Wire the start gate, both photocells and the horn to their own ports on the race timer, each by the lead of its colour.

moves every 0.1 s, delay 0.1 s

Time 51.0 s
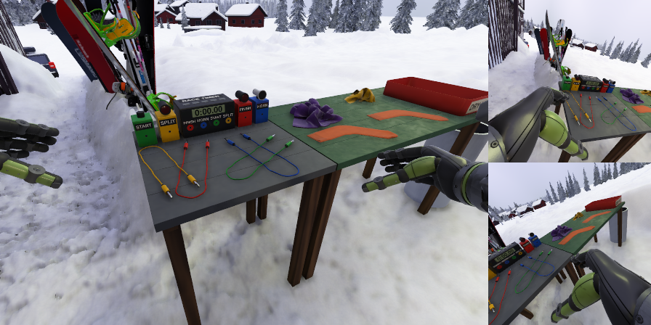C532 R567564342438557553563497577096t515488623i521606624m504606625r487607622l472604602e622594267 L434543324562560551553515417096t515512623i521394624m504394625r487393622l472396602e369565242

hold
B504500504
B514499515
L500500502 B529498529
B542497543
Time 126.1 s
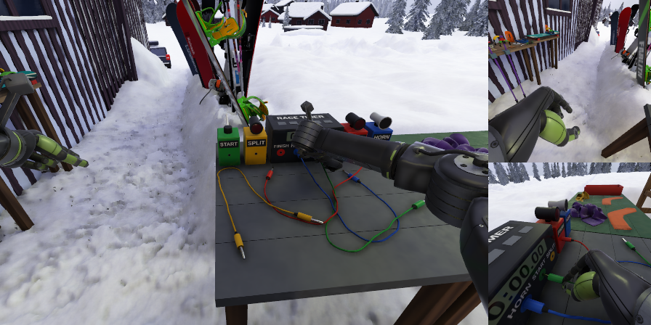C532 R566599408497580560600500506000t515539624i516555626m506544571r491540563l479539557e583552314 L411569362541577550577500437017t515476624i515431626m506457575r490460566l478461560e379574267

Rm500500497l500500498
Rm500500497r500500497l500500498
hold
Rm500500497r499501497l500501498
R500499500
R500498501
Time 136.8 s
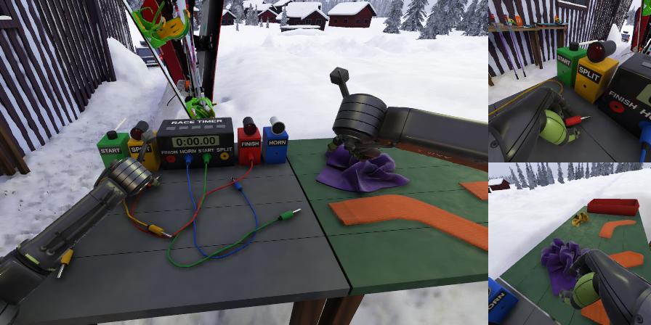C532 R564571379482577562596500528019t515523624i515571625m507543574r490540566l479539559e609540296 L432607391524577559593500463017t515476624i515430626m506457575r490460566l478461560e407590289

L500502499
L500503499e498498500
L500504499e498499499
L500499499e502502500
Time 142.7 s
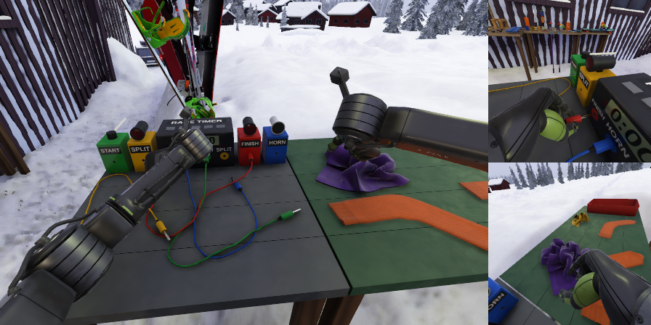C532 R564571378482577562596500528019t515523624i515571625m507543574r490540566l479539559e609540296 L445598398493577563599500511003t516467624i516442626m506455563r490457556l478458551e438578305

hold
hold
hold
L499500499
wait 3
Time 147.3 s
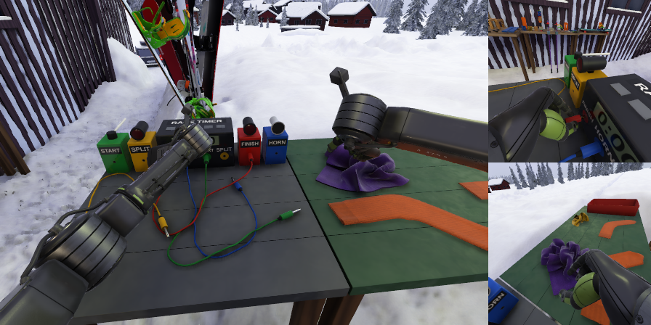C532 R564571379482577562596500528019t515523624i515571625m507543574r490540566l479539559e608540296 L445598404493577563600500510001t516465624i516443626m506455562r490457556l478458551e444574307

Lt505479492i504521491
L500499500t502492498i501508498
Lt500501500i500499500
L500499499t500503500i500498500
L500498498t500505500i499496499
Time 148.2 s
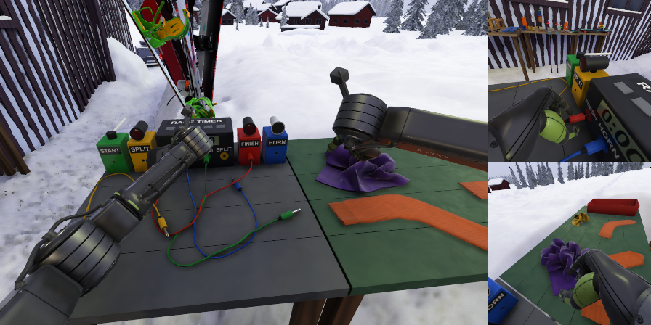C532 R564571378482577562596500528019t515523624i515571625m507543574r490540566l479539559e608540296 L445598400494577564600500510012t516472624i515434626m507456567r490459560l478460554e441576306

Lt500494500i501507500
Lt499495500i500506500r500500501
L500499500t499495500i500506500
Lt500495500i501507500
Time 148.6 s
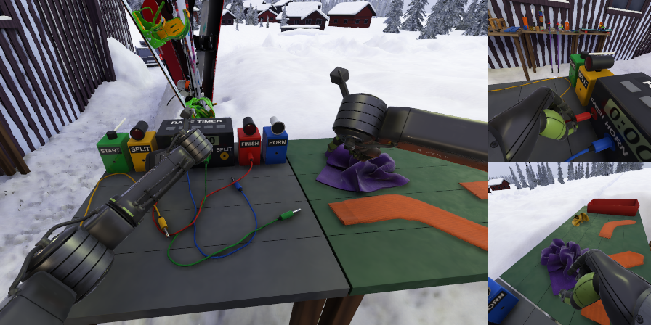C532 R564571379482577562596500528019t515523624i515571625m507543574r490540566l479539559e609540296 L446598398494577564600500510000t515464625i516442626m507456575r490459566l479461560e438579305

L499499499t500497500i500503499
Lt501492497i502510496m500500499r500500499l500500499
Lt502482494i504519493m500500497r500500497l501500497
Lt502479492i504523491r500500498l501500498
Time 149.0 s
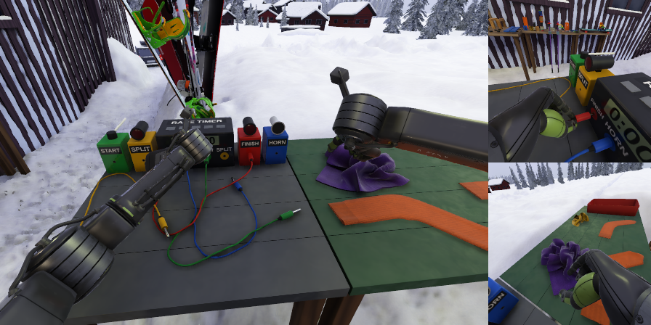C532 R564571379482577562596500528019t515523624i515571625m507543574r490540566l479539559e609540296 L445598398494577564600500510000t515462625i517445626m507456574r490459565l479461559e438579305

Lt501486495i500516494
Lt499497498i496503498m500500501r500500501l500500501
Lt500505499i498493499m500500502r500500502
Lt501506500i499492500l500500502
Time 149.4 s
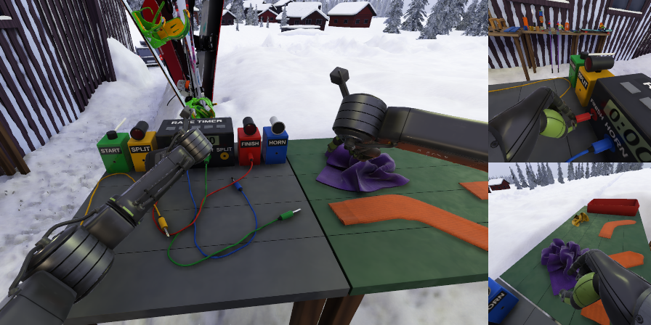C532 R564571379482577562596500528019t515523624i515571625m507543574r490540566l479539559e609540296 L445598398494577564600500510000t514462624i516446626m507456572r490460564l479461558e438579305

Lt501506500i499492499
Lt500503500i499495500
Li500499500
hold
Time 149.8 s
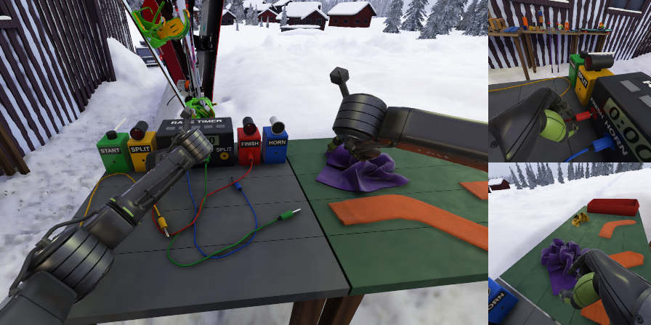C532 R564571379482577562596500528019t515523624i515571625m507543574r490540566l479539559e609540296 L446599398494577564600500510006t515468624i515438625m507456574r490459566l479461560e438579305

L499501499
L499502499t500496500i500504500
L499502499i500504500
Li500505500
Lt500497500i501505500
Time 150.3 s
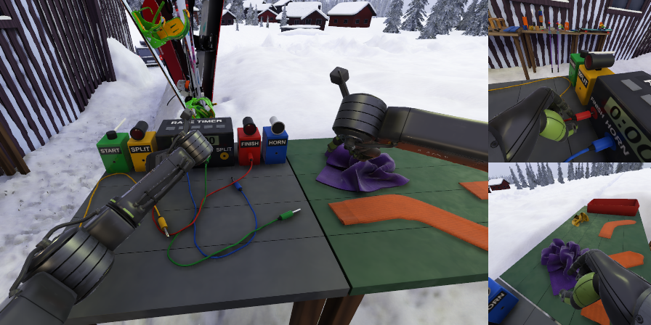C532 R564571379482577562596500528019t515523624i515571625m507543574r490540566l479539559e609540296 L446599398494577564600500510002t515465624i516441625m507456574r490459566l479461560e438579305

Lt500497500i501505500
Li500501500
Lt500501500i500502499
Lt501493497i502510496m500501499r500500499l500500499
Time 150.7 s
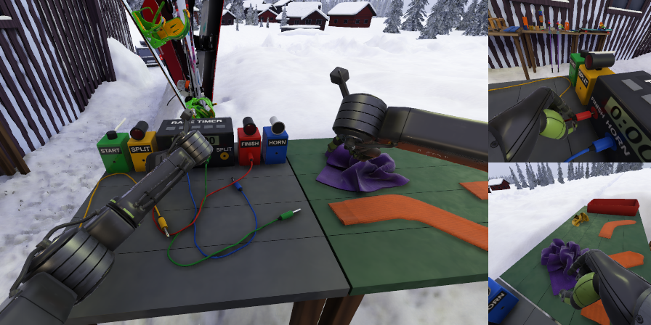C532 R564571379482577562596500528019t515523624i515571625m507543574r490540566l479539559e609540296 L445600398494577564600500510000t515463624i516444626m507456574r490459566l479461560e438579305

Lt501485494i503518493m500500497r500500497l500500497
Lt502480492i504521491l501500497
Lm500500497r500500497
Lm500500497r500500497l501499497
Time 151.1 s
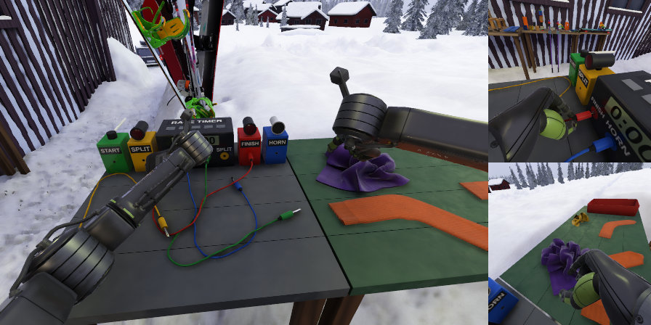C532 R564571379482577562596500528019t515523624i515571625m507543574r490540566l479539559e609540296 L445600398494577564600500510000t515462623i516447625m507456571r490460563l479461557e438579305

Lm500500497
L499498500m500500497r500500497l500500498
L499498502t501485495i503517493m500500497r500500497l500500498
L499498504t502487495i503515494m500500497l500500498
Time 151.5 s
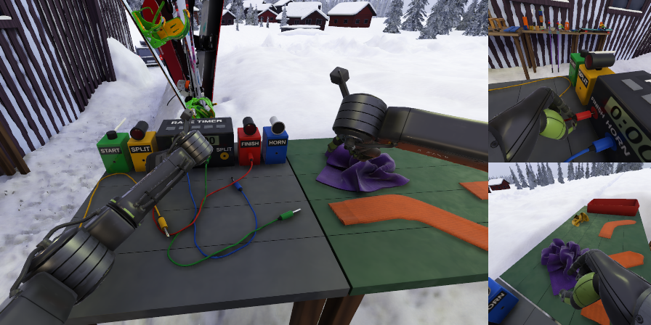C532 R564571379482577562596500528019t515523624i515571625m507543574r490540566l479539559e609540296 L445600398494577563600500510000t515461623i516447625m507456567r490460560l479461554e439579305

L499498506t502485495i503517493m500500497r500499498l500499498
L499498507t503483493i503519491m500500497r500499498
L499497508t504482493i504519491m500499498l500499499
L499497510t504483493r499499499l500499499
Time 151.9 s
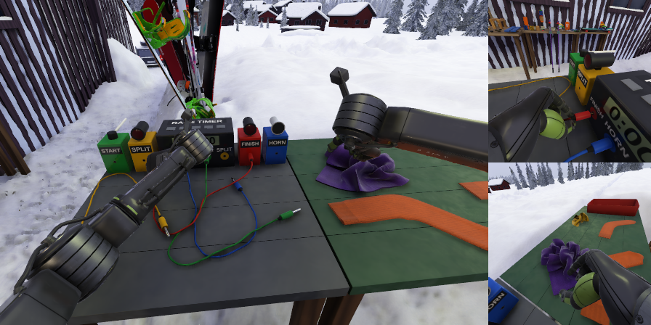C532 R564571379482576562596500528019t515523624i515571625m507543574r490540566l479539559e609540296 L445600400493578563599500511000t513459623i518448625m507456564r490459557l479460552e440578306

L500496512m500499499
L499496513
L499496513r500499499l500499500
hold
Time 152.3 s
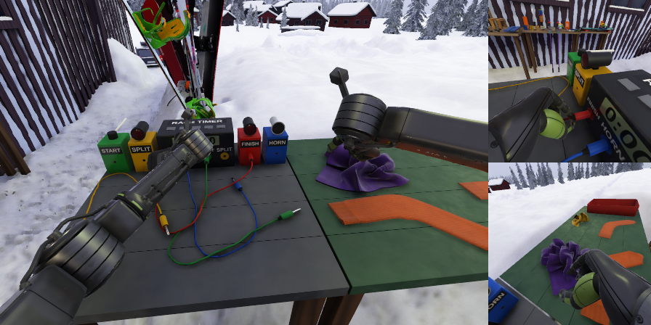C532 R564571379482577562596500528019t515523624i515571625m507543574r490540566l479539559e608540296 L445601402493578563599500511000t513458622i517449624m507455563r490458556l478459551e443576306

L500493505
L500493500
L501493495
L501493495
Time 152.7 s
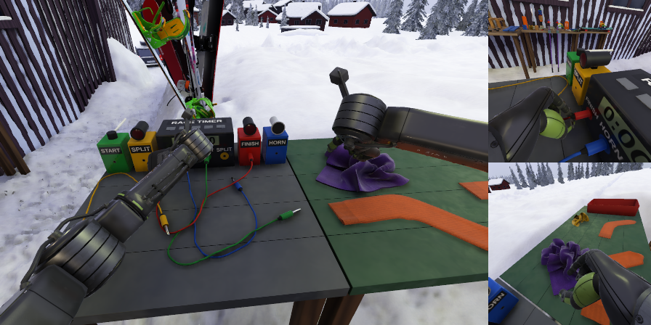C532 R564571379482577562596500528019t515523624i515571625m507543574r490540566l479539559e609540296 L445601402493577563599500510000t514457622i517449624m507455562r490457556l478458551e443576306

hold
hold
hold
hold
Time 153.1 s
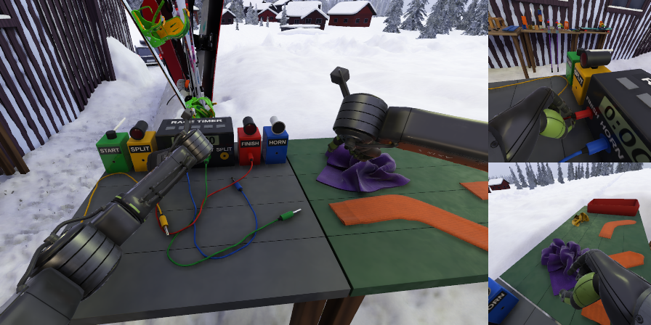C532 R564571378482577562596500528019t515523624i515571625m507543574r490540566l479539559e609540295 L445601401494577563600500510000t515457622i517449624m507455562r490457556l478458551e442577305

hold
R498499498 L500493496i503517492
R489501498500499500500 Lt502494497i502509496m500500502r500501502l501501501
R477505499500497500500 L500493497t500508501i499493500m500501506r500502506l501501503
R464508499500497500500 Lt500518502i498482501m500501508l501502507
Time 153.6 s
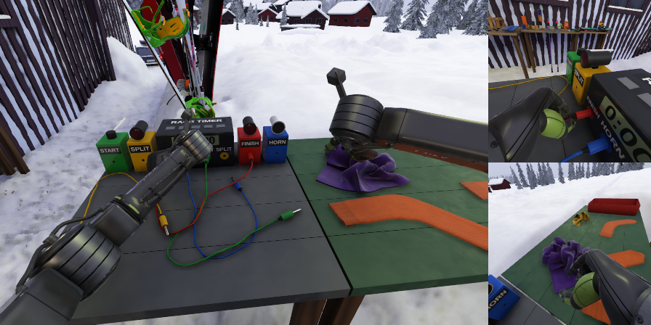C532 R561572378481577561596500529019t515523624i515571625m507543574r490540566l479539559e608540295 L445601401494577563600500510000t515458622i518449624m507455564r490458557l478459552e441578305

R456512499500497500500 Lt500519502i498481501m499501509
R452514501500497500500 Li498485501r500500502l500501504
R452515502500497500500 Lt500505500i499495500r500500502l500501502
R452515502500497500500 L500497498t500501500m500500501r500500502
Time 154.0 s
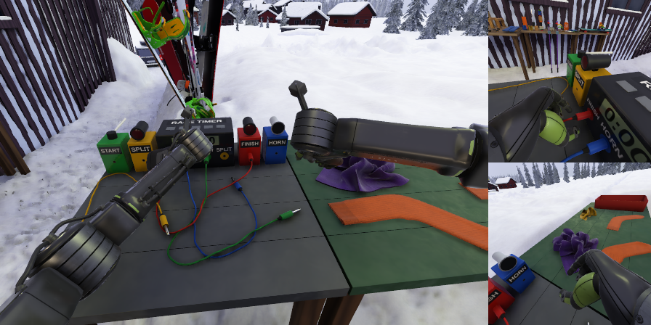C532 R542578379478577560594500533019t515523624i515571625m507543574r490540566l479539559e597540305 L445599401494577564600500510019t515476624i515429625m506456573r490459562l479460558e441577305

R453515501500497500500 L500492495i500502500r500500502l500500501
R454516501 L498486491500502500500r500500502
R454518501500497500500 L495481486500505500500r500500502
R454519502501497500500 L488476480500510499500e462505492
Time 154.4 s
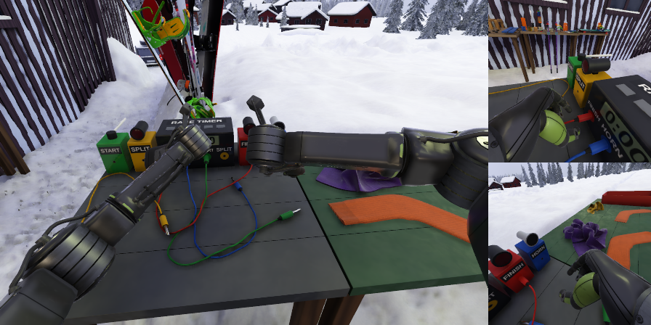C532 R522585380476577560593500537019t515523624i515571625m507543574r490540566l479539559e581543313 L445595398495577564600500507019t515477624i515430625m506456574r490460565l478461559e439578305

R456520503501497500500 L482473475500514499500e451505487
R462521504500497500500 L475473470500517500500
R470521505500497500500 L472474468500517500500
R481518505 L470475467500517500500
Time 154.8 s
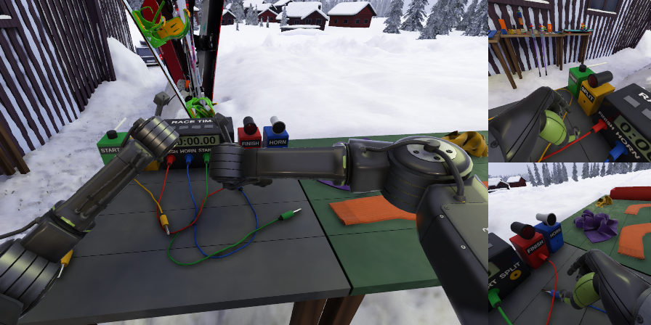C532 R505595383474577559591500541019t515523624i515571625m507543574r490540566l479539559e566548317 L437585387509577563599500486018t515477624i515430625m506456574r490460566l478461559e420580300

R490514504500499500500 L468477467500517500500
R497507502 L467479468500517500500e453498466
L467481469500517500500
L469483471500517500500
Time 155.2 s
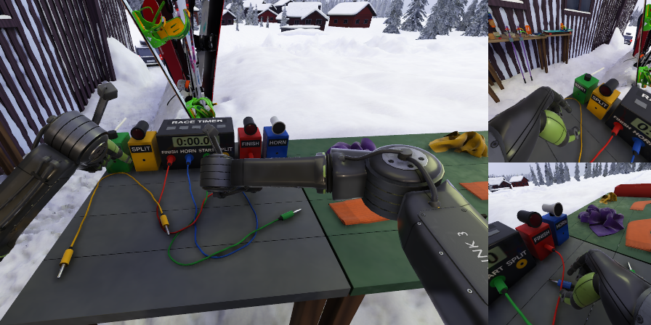C532 R500600384473577558591500542019t515523624i515571625m507543574r490540566l479539559e560552318 L424576374525577559592500462018t515477624i515430625m506456574r490460566l478461559e399581287

L472486475500517500500
R501499499 L478488481500515500500
L485491486500513500500
L491494491500510500500
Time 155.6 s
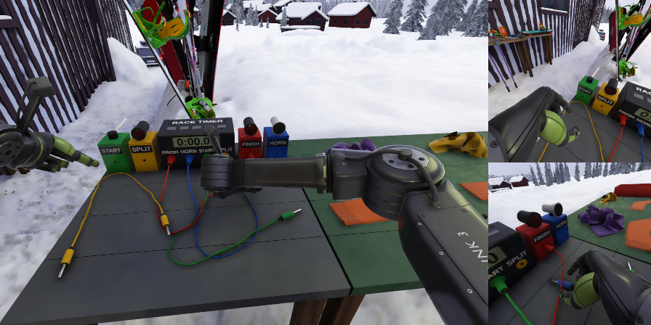C532 R500600384473577558591500542019t515523624i515571625m507543574r490540566l479539559e560552319 L413570364538576552581500441018t515477624i515430625m506456574r490460566l478461559e385580273

L494496494500507500500
hold
hold
hold
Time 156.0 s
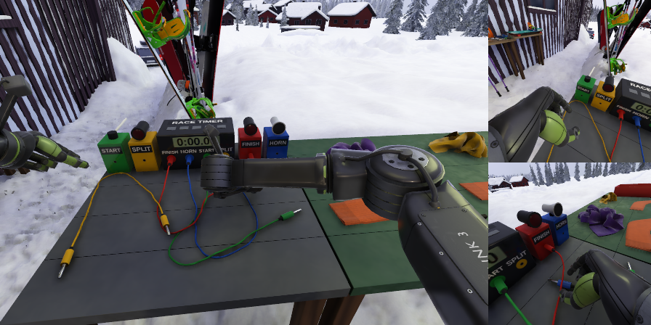C532 R500600384473577558591500542019t515523624i515571625m507543574r490540566l479539559e560552319 L411569362543576549575500434018t515477624i515430625m506456574r490460566l478461559e382579268

L501498499
L501498499
R502499500 L502498499
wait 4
R502501499
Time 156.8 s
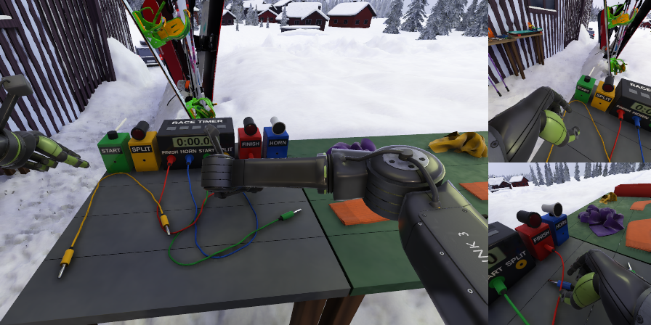C532 R501600385473577558591500542019t515523624i515571625m507543574r490540566l479539559e560552319 L411569362543576549576500435018t515477624i515430625m506456574r490460566l478461559e382579268

R503503499500499500500
R503504499
R503504499
R503504498
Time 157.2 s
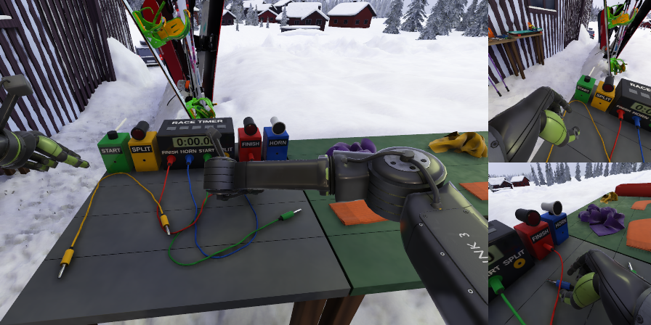C532 R501602384473577558590500543019t515523624i515571625m507543574r490540566l479539559e561553319 L411569362543576549576500435018t515477624i515430625m506456574r490460566l478461559e382579268

R503504499500499501500
R503504499
R503505499
R502505499
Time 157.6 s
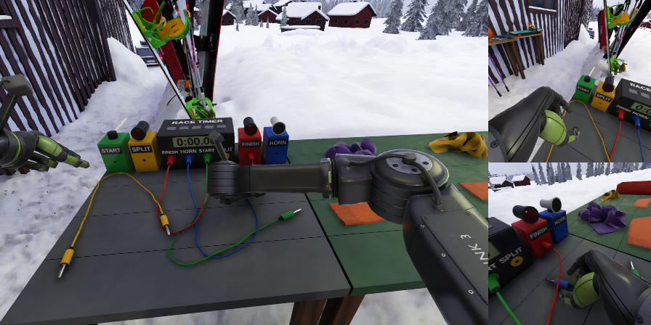C532 R502604384471577558590501544019t515523624i515571625m507543574r490540566l479539559e563554319 L411569362543576549576500435018t515477624i515430625m506456574r490460566l478461559e382579268

R501505499
R501504500501499500500
R502504500
R502504499
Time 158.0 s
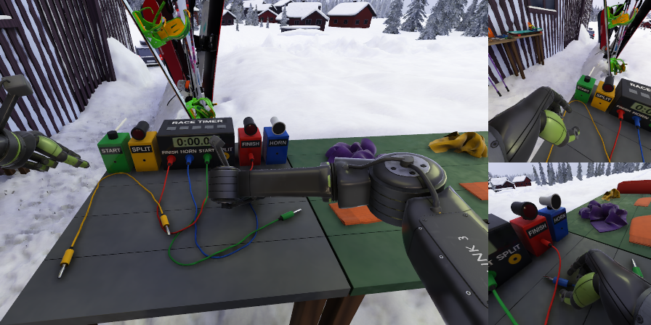C532 R502607384471576558590500545019t515523624i515571625m507543574r490540566l479539559e563555319 L411569362543576549576500435018t515477624i515430625m506456574r490460566l478461559e382579268

R501505499
R501504499
R501504499t500501500
Rt500507499i500494499m500500499r500500499l500500499
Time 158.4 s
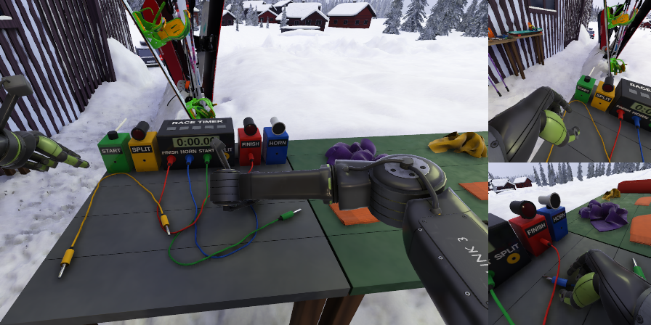C532 R503608385471576558589500545018t516523624i516570625m507543574r490540566l479539559e563556319 L411569362543576549576500435018t515477624i515430625m506456574r490460566l478461559e382579269

Rt500513497i501488497m500500497r500500497l500500497
R500504499t501517496i502484496l501500497
R499504498499500500500t500508498i501491498m500500497r500500497
R499503498t498501500i499500501m500500497r500500497l501501498
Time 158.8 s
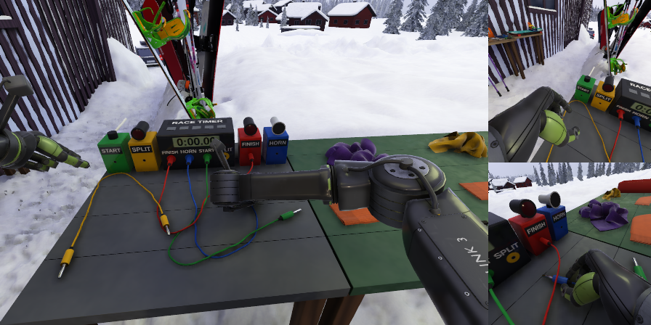C532 R503608384471576558589500545002t518534622i517560623m507543572r490540563l479539557e563556319 L411569362543576549576500435018t515477624i515430625m506456574r490460566l478461559e382579269

R499503498t497493502i498508502m500500497l500500498
R499504498r500501498l500501499
Rt498499501i499502501m499500500r500501500l500500501
Rt499511497i501490498
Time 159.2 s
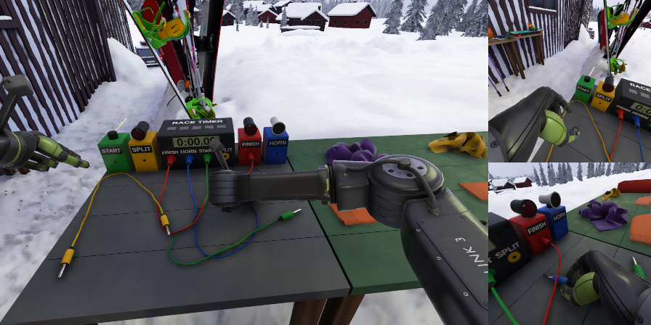C532 R502608384471576558590500545006t517532623i516562624m507543569r490541561l479540555e562556319 L411569362543576549576500435018t515477624i515430625m506456574r490460566l478461559e382579269

Rt501521492i503480493m500501499r499501499l500500499
Rt501523491i503478491m500500497r499500497l500500498
R500503498i503478491
R501499496m500500497r500501497l500501498
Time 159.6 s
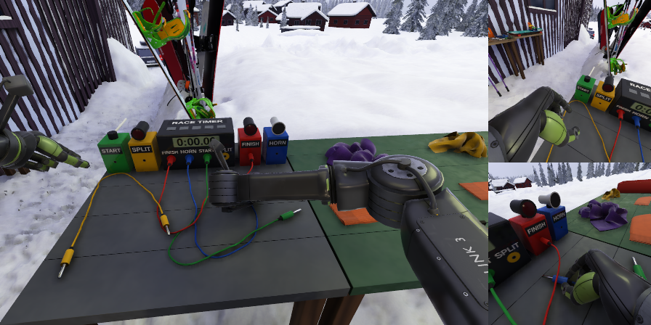C532 R502608384471576559590500544001t517536623i516559623m506544567r490541559l478540554e562556319 L411569362543576549576500435018t515477624i515430625m506456574r490460566l478461559e382579269

R503498491t501522491m500500497r500501498l500501498
R506498487m500501498r500501498
R507497485t501516494i503485494m500501498r500501498l500501498
R508495485t500508498i501493498 L502498499
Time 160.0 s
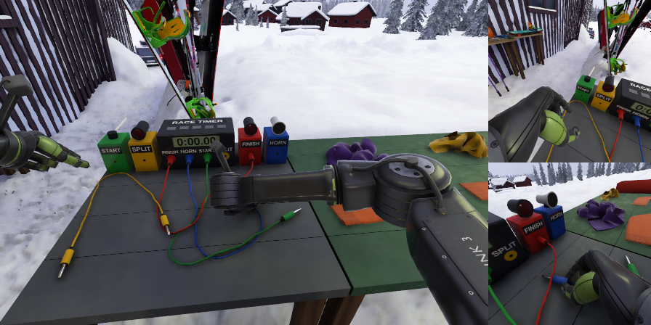C532 R504608380471576558590500545001t516536623i516559624m506544564r490542557l478541552e565555318 L411569362543576549576499435018t515477624i515430625m506456574r490460566l478461559e382579268

R508491488500501500500
R508483495500503500500
R513476504500506500500t501510497i501490497
R521472512500509500500
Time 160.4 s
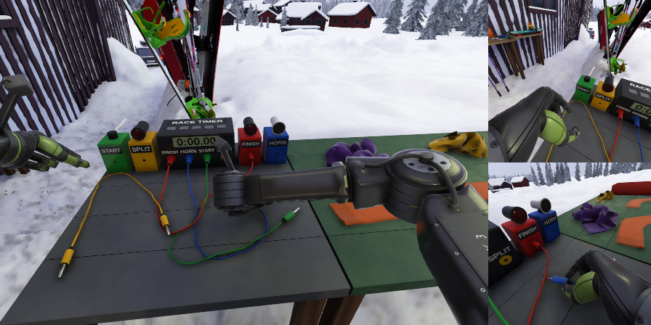C532 R507603377473576559591500542002t516535623i516560624m506545563r490543556l478542551e568553318 L411569362543576549576500435018t515477624i515430625m506456574r490460566l478461559e382579268

R529474518499511500500
R533478523499512500500
R534484524500512500500
R530488522500511500500
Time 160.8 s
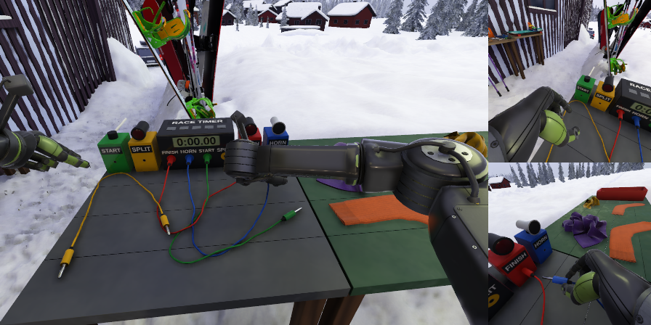C532 R520593386483577562597500526002t516535623i516560625m506545563r490543556l478542551e571548317 L411569362543576549576500435018t515477624i515430625m506456574r490460566l478461559e382579269

R523492517500510500500
R515495510500508500500
R508497505501505500500
hold
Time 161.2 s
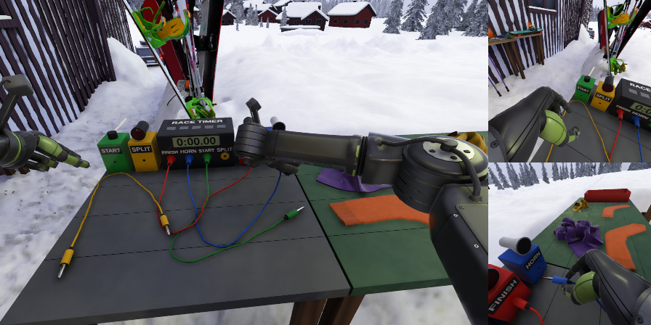C532 R529590392492577563599500513002t516535623i516560625m506545563r490543556l478542551e571547317 L411569362543576549576500435018t515477624i515430625m506456574r490460566l478461559e382579268

L501498499
hold
hold
B500503501
B499514502
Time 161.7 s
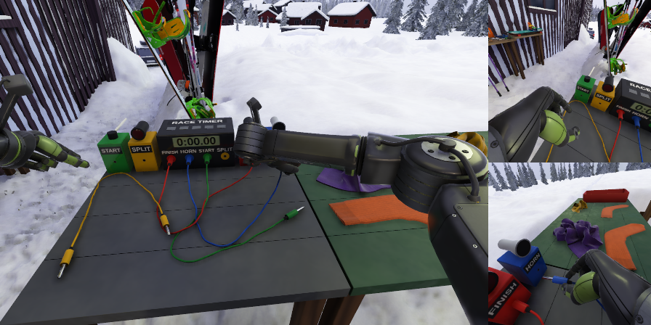C532 R529590393492577564599500512002t516535623i516560625m506545563r490543556l478542551e570547317 L411569362543576549576500435018t515477624i515430625m506456574r490460566l478461559e382579268

B497528504
B496536505
B496532506
B498519504
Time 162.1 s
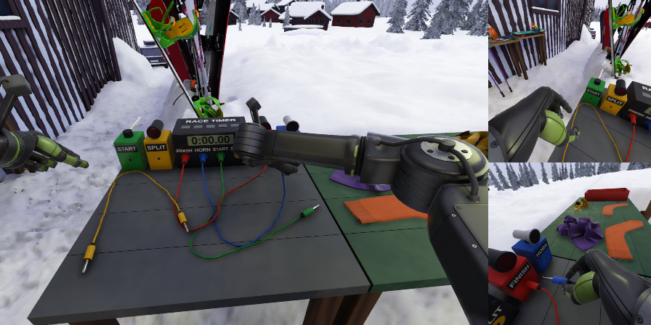C532 R528590392492576564599500512002t516535623i516560625m506545563r490543556l478542551e572547317 L411569362543576549576499435018t515477624i515430625m506456574r490460566l478461559e384579269

hold
hold
hold
Rt502510497
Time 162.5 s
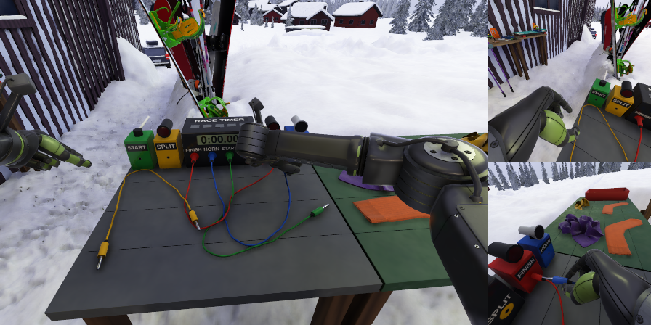C532 R530591393492577564599501512002t516535623i516560625m506545563r490543556l478542551e570548317 L412569362542576549575500434018t515477624i515430625m506456574r490460566l478461559e381579269

hold
hold
hold
hold
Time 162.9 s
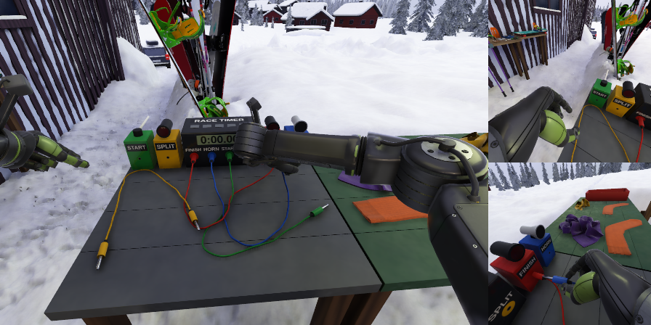C532 R529590392492576564599500512002t517535623i516560625m506545563r490543556l478542551e570547317 L411569362543576549576499435018t515477624i515430625m506456574r490460566l478461559e382579268

R512501501
R523504503
R535507507
R542509510
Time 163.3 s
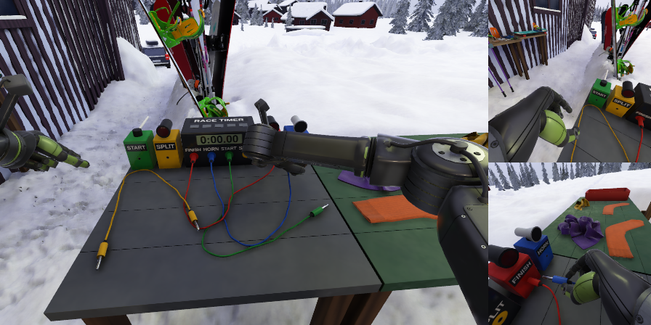C532 R535592394492577564599500512002t517535623i516560625m506545563r490543556l478542551e574548316 L411569362543576549576499435018t515477624i515430625m506456574r490460566l478461559e382579268

R539510511
R531510512501500500500
R520509511 L500499499
R511507509
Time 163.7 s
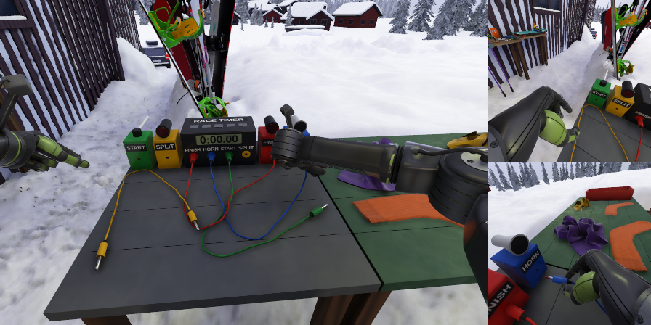C532 R550596399492576564599500512002t517535623i516560625m506545563r490543556l478542551e583550314 L411569362543576549576500435018t515477624i515430625m506456574r490460566l478461559e382579268

R505504506
R502501503
hold
hold
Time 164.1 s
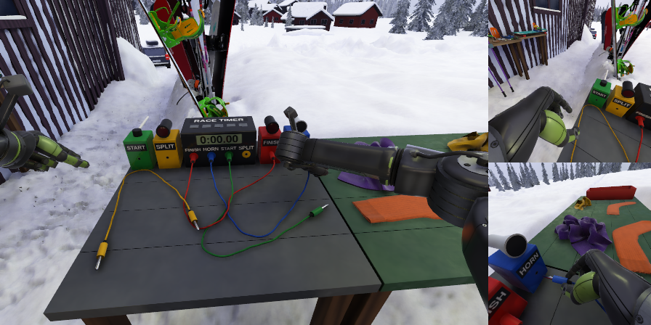C532 R552598401492576564599500512002t517535623i516560625m506545563r490543556l478542551e584552314 L411569362543576549576500435018t515477624i515430625m506456574r490460566l478461559e382579268

R501499499
hold
R499501498
R491507495
R483515492
R483518493
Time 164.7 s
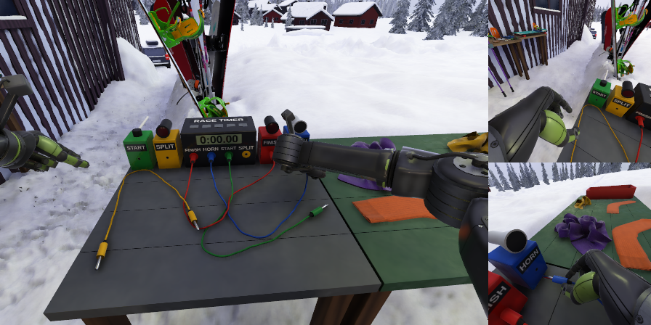C532 R549601400492576564599500512002t517535623i516560625m506545563r490543556l478542551e583552314 L411569362543576549576500435018t515477624i515430625m506456574r490460566l478461559e382579268

R489516497
R495509499
R499503499499500501500
hold
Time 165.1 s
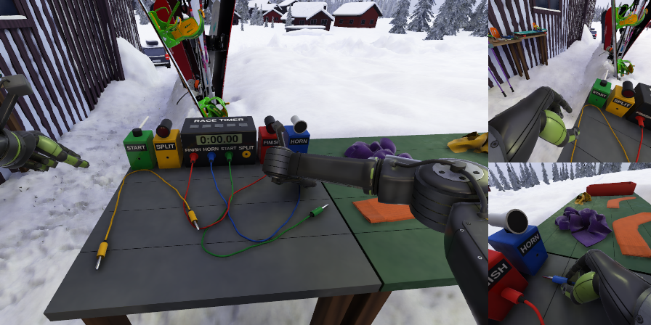C532 R545607399492576564599500512002t517535623i516560625m506545563r490543556l478542551e579556315 L411569362543576549576500435018t515477624i515430625m506456574r490460566l478461559e382579268

hold
R501500499
R501502499t500507498i501492498
R501502499t500502499i500497499
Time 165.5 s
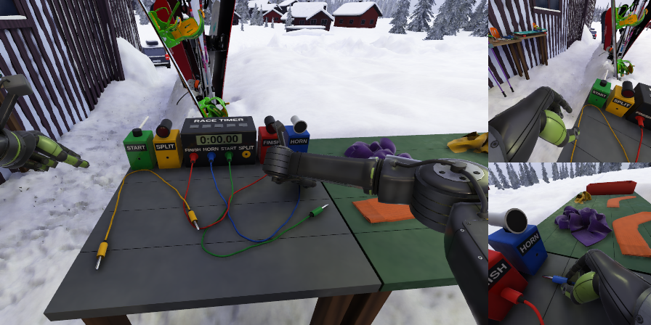C532 R545607399492577564599501512002t517535623i516560625m506545563r490543556l478542551e579556316 L411569362543576549576500435018t515477624i515430625m506456574r490460566l478461559e382579268

Rt500499500i500501500
Rt500497500i500503500
Rt500497500i500504500
Rt500497500
